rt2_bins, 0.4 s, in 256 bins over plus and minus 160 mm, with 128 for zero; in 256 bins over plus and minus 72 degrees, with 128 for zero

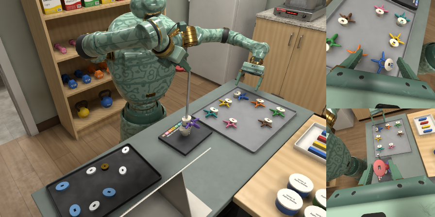R 573 -25 1123, -25 63 -73, 93 37 1, 42. L 414 457 841, 34 -56 -76, -87 -50 -1, 98. Base. Camera 1271 -402 1503, -75 32 -58, 40 92 -1

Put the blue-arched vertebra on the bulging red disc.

0 128 128 128 128 128 128 180 115 132 125 126 126 122 29 128 128 128
